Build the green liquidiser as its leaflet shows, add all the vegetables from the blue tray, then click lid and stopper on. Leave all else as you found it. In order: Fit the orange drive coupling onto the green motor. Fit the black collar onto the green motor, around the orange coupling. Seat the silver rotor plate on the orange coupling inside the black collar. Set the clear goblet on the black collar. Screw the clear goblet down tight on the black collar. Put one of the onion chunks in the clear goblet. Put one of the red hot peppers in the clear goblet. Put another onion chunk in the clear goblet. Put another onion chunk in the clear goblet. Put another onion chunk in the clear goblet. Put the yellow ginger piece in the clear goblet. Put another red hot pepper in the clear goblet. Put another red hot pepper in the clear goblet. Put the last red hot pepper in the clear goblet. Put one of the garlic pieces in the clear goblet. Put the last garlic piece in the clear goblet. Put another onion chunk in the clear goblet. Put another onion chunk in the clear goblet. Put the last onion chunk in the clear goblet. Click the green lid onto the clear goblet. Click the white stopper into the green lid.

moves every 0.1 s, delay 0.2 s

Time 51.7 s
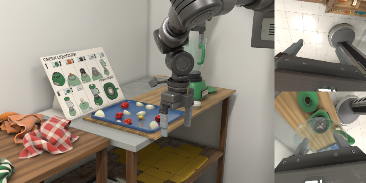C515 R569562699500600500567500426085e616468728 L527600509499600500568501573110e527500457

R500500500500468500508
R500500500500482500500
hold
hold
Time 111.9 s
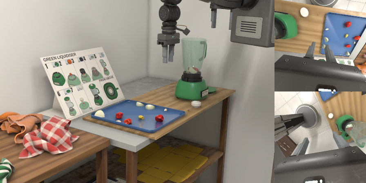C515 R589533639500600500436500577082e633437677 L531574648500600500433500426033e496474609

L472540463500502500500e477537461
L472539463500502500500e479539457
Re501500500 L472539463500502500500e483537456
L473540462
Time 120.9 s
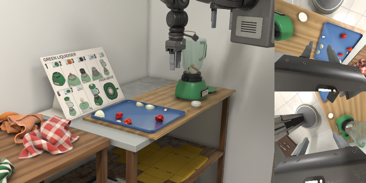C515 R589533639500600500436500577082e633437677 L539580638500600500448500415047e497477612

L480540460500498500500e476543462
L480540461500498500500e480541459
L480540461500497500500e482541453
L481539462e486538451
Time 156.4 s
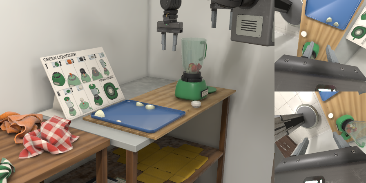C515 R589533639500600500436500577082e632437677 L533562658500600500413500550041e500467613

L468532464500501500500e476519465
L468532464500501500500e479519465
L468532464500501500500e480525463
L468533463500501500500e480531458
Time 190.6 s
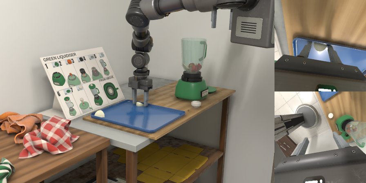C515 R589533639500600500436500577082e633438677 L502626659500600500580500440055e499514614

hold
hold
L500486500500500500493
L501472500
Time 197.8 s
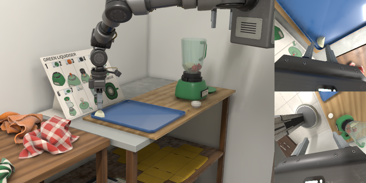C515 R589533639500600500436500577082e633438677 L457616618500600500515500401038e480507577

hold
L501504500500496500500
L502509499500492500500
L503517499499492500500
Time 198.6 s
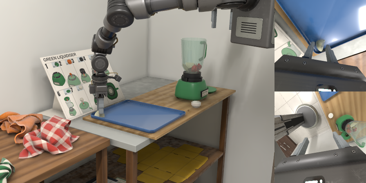C515 R589533639500600500436500577082e633438677 L458623618500600500525500403038e482511578

hold
hold
L501500500500500500489
hold
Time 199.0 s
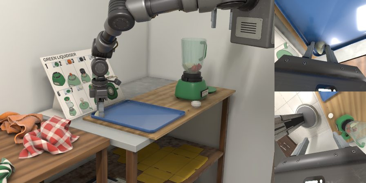C515 R589533639500600500436500577082e633438677 L457626618500600500526500403038e482514579

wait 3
L500500500500500500496
hold
hold
L505500504
L510500508
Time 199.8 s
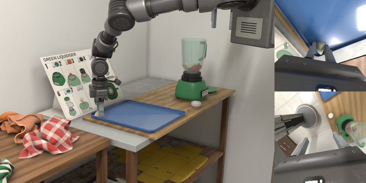C515 R589533639500600500436500577082e633438677 L458626618500600500526500403029e482514579

L514500510
L513500508500500500513
L508500505
hold
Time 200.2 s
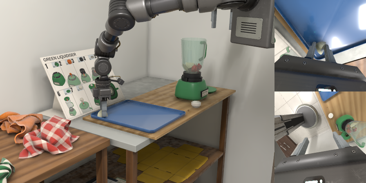C515 R589533639500600500436500577082e633438677 L461626620500600500526500403029e483514580

hold
hold
hold
hold
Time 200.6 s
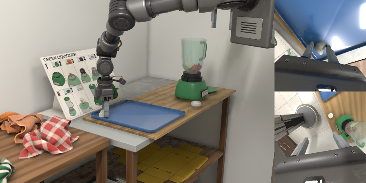C515 R589533639500600500436500577082e633438677 L463627621500600500526500403042e483514581

L501486500
L501474500500498500514
L500474500500485500500e495483492
L500485498500470500500e497492494
L500493497500461499500
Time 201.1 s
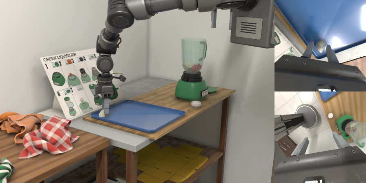C515 R589533639500600500436500577082e633438677 L463622622500600500527500404042e482511578

L499496498500459499500
L499498497500459500500
L500499497500459500500
L500499497500458500500
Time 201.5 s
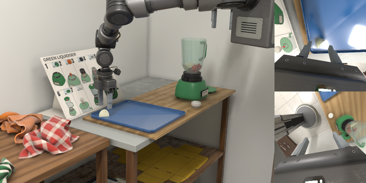C515 R589533639500600500436500577082e633438677 L462617621500600500569500427056e481510575

L499498497500458500500
L500498498500459500500
L500499498500461500500
L500499498500468500500e500502497
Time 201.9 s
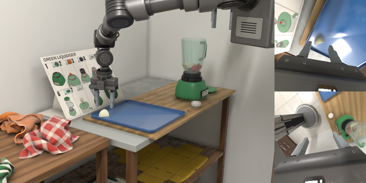C515 R589533639500600500436500577082e633438677 L462617619500600500597500477056e481512572

L500499498500477500500
L500499500500488500500
L500500500
hold
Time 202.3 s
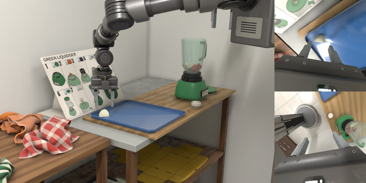C515 R589533639500600500436500577082e633438677 L462616619500600500597500522056e481514571

hold
L500510498500499500500
L500519497
L500522497
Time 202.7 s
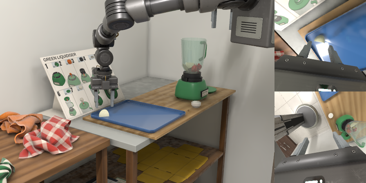C515 R589533639500600500436500577082e633438677 L462616619500600500597500526056e481514571

L500518499
L500513500
L501509500
L501505501
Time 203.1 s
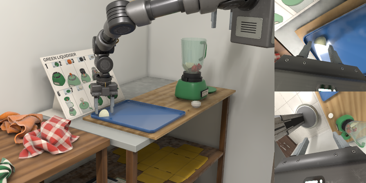C515 R589533639500600500436500577082e633438677 L462624618500600500596500527056e482518572

hold
L500500500
L500499499500500500481
hold
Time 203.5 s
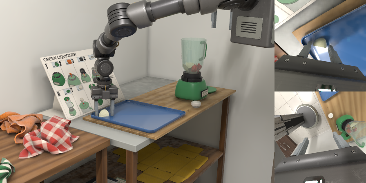C515 R589533639500600500436500577082e633438677 L462627618500600500596500527056e483520573

hold
hold
hold
hold
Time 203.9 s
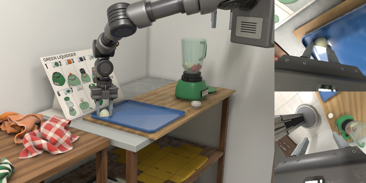C515 R589533639500600500436500577082e633438677 L462626618500600500596500527043e483520573

L500488501500500500492
L501474501
L507460506
L516455511e493474496
L527458520
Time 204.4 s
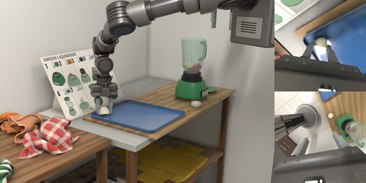C515 R589533639500600500436500577082e633438677 L462622618500600500596500527043e482517571

L535464526
L539469530
L540469531
L539469530e503479527
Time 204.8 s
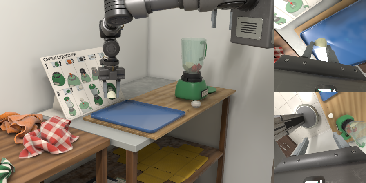C515 R589533639500600500436500577082e633438677 L471605625499600500596500527043e480509571

L540468530e505469531
L539468530e507467535
L540469530e510465536
L540470529e514467537
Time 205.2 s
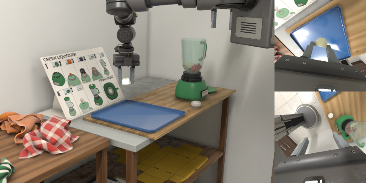C515 R589533639500600500436500577082e633438677 L487593637499600500596500527043e481501581

L539468530e517465537
L539469529e518470534
L539468530e520473533
L539469529e523473533
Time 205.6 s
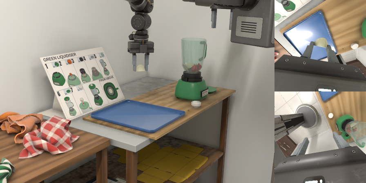C515 R589533639500600500436500577082e633438677 L503580649500600500596500527043e486487596

L539469530e526473533
L539469530e527476531
L539470529e528479529
L539469529e533472528
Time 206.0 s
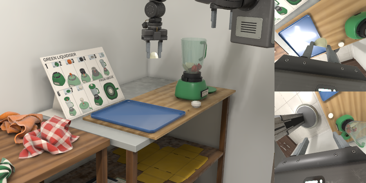C515 R589533639500600500436500577082e633438677 L519567661500600500596500527043e496476609

L539470529e536472527
L540470530e537478527
L541472531e537484526
L541476532e541488527
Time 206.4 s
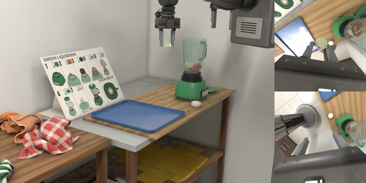C515 R589533639500600500436500577082e633438677 L534555673500600500596500527043e509465621

L543482533e544492527
L544489534e547498528
L544497534e549503528
L540514530
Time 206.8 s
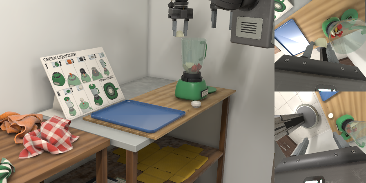C515 R589533639500600500436500577082e633438677 L551546685500600500596500527043e525460632

L532530524
L519544515
L507549506
L500543501
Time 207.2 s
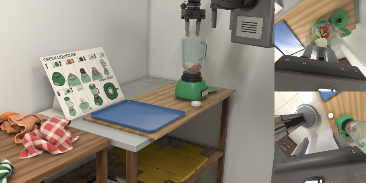C515 R590533639500600500436500577082e633438677 L568550697500600499596500527043e544465643

L498531499501500500516
L499516499
L501505499500500500500
L501500500
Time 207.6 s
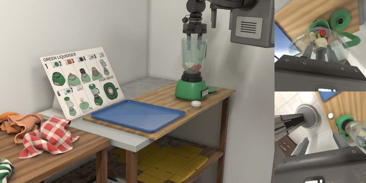C515 R589533639500600500436500577082e633438677 L569566699500600500596500527043e545477646

hold
hold
hold
hold
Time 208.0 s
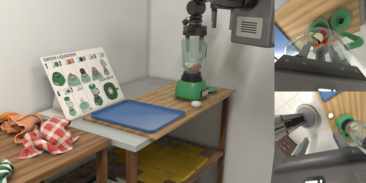C515 R590533639500600500436500577082e633438677 L570568699500600500596500527059e545478646

hold
hold
R507501511501499500484 L500486500500501500500
R513503524501499499500 L499471500500504500500
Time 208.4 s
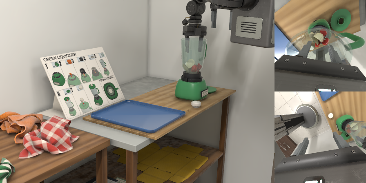C515 R589533639500600500436500577082e633438677 L570568699500600500596500527059e545478646

R520506539502499498500 L498455500500506500500
R525507547502498498500 L495449497500508500500
R526508553502497498500 L480456490500509500500e486462483
R524510554502498498500 L463470482499510500500e474466477
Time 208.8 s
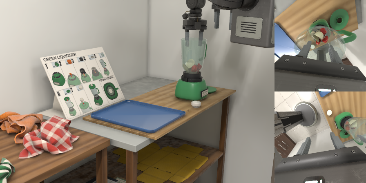C515 R594534647502600502435500576066e638438682 L569558699500600500598500522059e545471645

R519512555502498498500 L449486475499510500500e462477474
R513513554502498499500 L445498472500509499500e456489473
R508515555502498499500 L448510470500509499500
R505517556e515514515 L458520468500510500500
